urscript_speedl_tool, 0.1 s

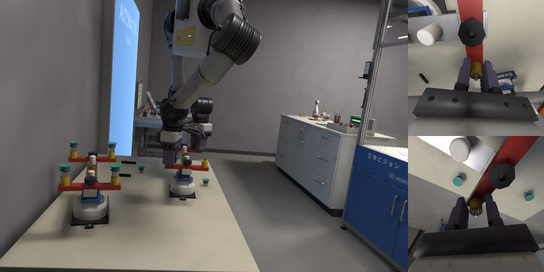R 2 276 1283, 0 100 0, -72 0 69, 33. L -90 275 1011, 0 100 0, -15 0 -99, 21. Base. Camera 439, 2 18 98, 100 -10 0

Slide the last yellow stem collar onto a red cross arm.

speedl(in_tool([0.000, 0.000, 0.000, 0.00, 0.00, 0.00]), a=5) # right
rq_move(164) # right
speedl(in_tool([0.000, 0.000, 0.000, 0.00, 0.00, 0.00]), a=5) # left
rq_move(170) # left
set_base([0.000, 0.000, 0.00])
